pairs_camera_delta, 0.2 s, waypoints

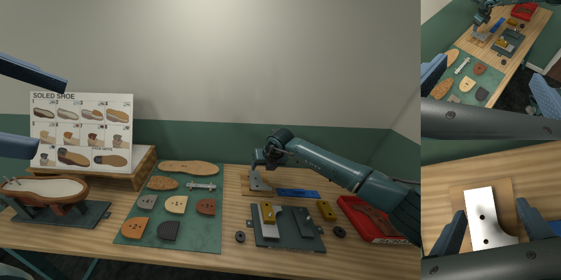R 214 112 661, 2 53 85, 100 1 -3, 67. L -188 -35 179, 72 25 65, 35 68 -64, 110. Base. Camera 532, 0 -84 -53

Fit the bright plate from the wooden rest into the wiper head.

R: position x=+22 y=+5 z=-7 rotation rx=+0.0 ry=+1.5 rz=+0.9 | L: position x=-1 y=+0 z=+1 | base forward=+0 left=+3 turn_left=+1.4
